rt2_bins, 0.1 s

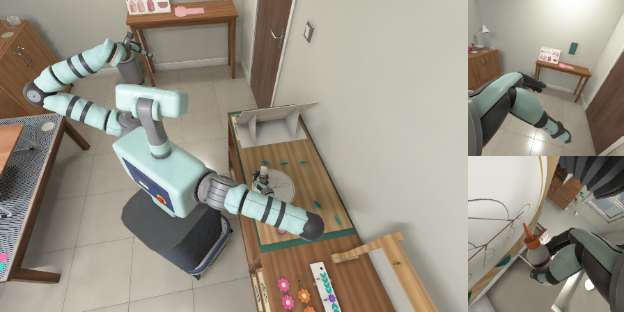R 362 -257 75, 94 26 -21, -28 96 -9, 28, tips 13 16 104, 18 56 105, 4 58 105. L 330 387 539, 80 -17 -57, -21 -98 0, 81, tips 13 10 103, 18 -89 104, 3 -89 105. Base. Camera -171 -441 1065, 45 31 -83, 59 -81 1

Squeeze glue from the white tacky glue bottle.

0 126 128 126 128 128 128 213 128 128 128 128 128 128 128 128 128 127 128 128 128 128 128 0 128 128 128 128 128 128 128 128 128 128 128 128
